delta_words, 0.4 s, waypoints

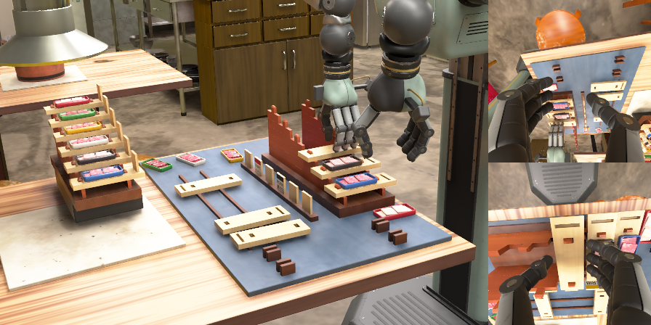R 189 492 1430, -1 100 -1, 40 0 -91, 53, tips 0 -36 145, 23 34 147, 0 34 147, -23 34 147. L 227 383 1057, -5 97 25, -98 0 -17, 53, tips 0 36 144, 23 -34 146, 0 -34 146, -23 -34 146. Base. Camera 616, -2 35 94, 100 5 0

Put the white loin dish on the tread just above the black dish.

R left 55 up 55 away 31 ccw 16 close 1t500500500i500500500m500500500r500500500 L up 1 away 1 ccw 1 close 1t500500500i500500500m500500500r500500500 B499500500
